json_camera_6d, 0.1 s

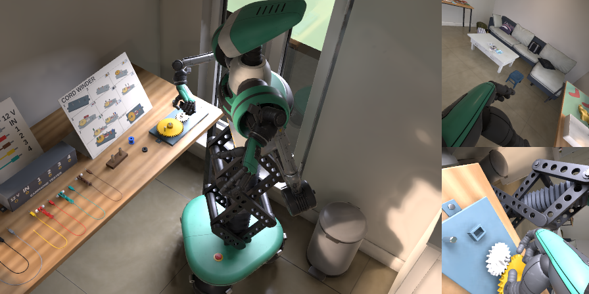R -183 -157 2295, -40 83 38, 83 51 -23, 19, tips 17 23 107, 17 71 108, 7 44 74, -10 41 65, -22 39 59. L -4 74 1381, -88 42 24, -24 -81 54, 96, tips 15 12 123, 21 -106 124, 4 -106 125, -13 -107 122, -28 -104 102. Base. Camera 1613, 8 -69 -72
{"right": {"position": [-0.183, -0.157, 2.295], "rotation": [0.388, -0.222, 0.895, 0.830, 0.507, -0.234], "gripper": 0.019, "thumb": [0.017, 0.023, 0.107], "index": [0.017, 0.071, 0.108], "middle": [0.007, 0.044, 0.074], "ring": [-0.010, 0.041, 0.065], "little": [-0.022, 0.039, 0.059]}, "left": {"position": [-0.004, 0.074, 1.381], "rotation": [-0.419, -0.415, -0.808, -0.242, -0.806, 0.540], "gripper": 0.096, "thumb": [0.015, 0.012, 0.123], "index": [0.021, -0.106, 0.124], "middle": [0.004, -0.106, 0.125], "ring": [-0.013, -0.107, 0.122], "little": [-0.028, -0.104, 0.102]}, "base": [0.000, 0.000, 0.000]}

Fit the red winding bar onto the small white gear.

{"right": {"position": [-0.201, -0.171, 2.273], "rotation": [0.454, -0.235, 0.859, 0.786, 0.560, -0.263], "gripper": 0.019, "thumb": [0.018, 0.023, 0.106], "index": [0.018, 0.070, 0.108], "middle": [0.007, 0.044, 0.074], "ring": [-0.010, 0.040, 0.065], "little": [-0.021, 0.039, 0.059]}, "left": {"position": [-0.004, 0.074, 1.381], "rotation": [-0.419, -0.415, -0.808, -0.242, -0.806, 0.540], "gripper": 0.096, "thumb": [0.015, 0.012, 0.123], "index": [0.021, -0.106, 0.124], "middle": [0.004, -0.106, 0.125], "ring": [-0.013, -0.107, 0.122], "little": [-0.028, -0.104, 0.102]}, "base": [0.000, 0.000, 0.000]}
